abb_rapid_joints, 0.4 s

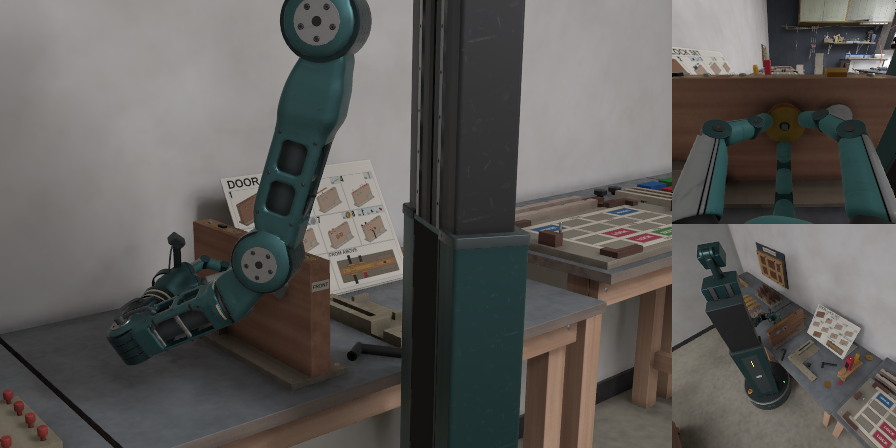R joints 26 9 55 -106 -101 -133, 175 -288 154, -91 -42 1, -37 78 -50, 37, tips 0 -25 151, 25 14 152, -23 13 152. Torso joints 698. Base. Camera 324 1139 592, -21 -95 -23, -98 22 0
MoveAbsJ [25.9,9.1,55.3,-106.1,-100.8,-132.8], vmax, fine, tool0;
g_MoveTo 36.5;
Set_thumb [0.0,-24.5,151.4];
Set_index [24.6,14.2,152.0];
Set_middle [-23.2,13.4,152.1];
Set_torso [698.4];
Set_base [0.0,0.0,0.0];

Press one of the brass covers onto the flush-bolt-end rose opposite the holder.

MoveAbsJ [27.7,7.7,57.1,-106.9,-99.1,-132.8], vmax, fine, tool0;
g_MoveTo 22.1;
Set_thumb [0.0,-13.6,146.5];
Set_index [10.1,5.7,145.5];
Set_middle [-7.7,4.9,144.7];
Set_base [-0.1,0.0,0.0];
